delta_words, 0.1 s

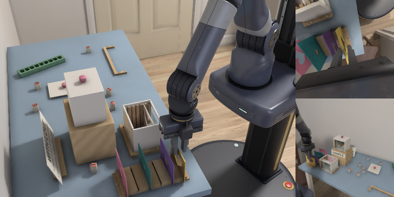R 84 766 727, 0 100 0, 95 0 30, 18. Camera 862, 0 62 78, 100 1 0

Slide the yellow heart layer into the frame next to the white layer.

R right 0 close 18
